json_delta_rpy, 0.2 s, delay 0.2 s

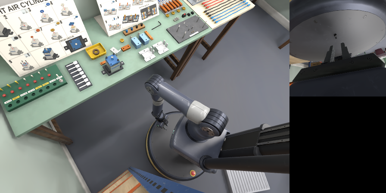R 191 -31 315, -58 1 -81, -1 -100 0, 24. Base. Camera 345 395 1608, 10 -40 -91, -85 -51 13

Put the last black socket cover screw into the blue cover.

{"arm": {"position": {"x": -0.8, "y": -0.2, "z": -7.3}, "rotation": {"roll": 0.0, "pitch": 0.0, "yaw": -3.0}, "grip": 0.18}}
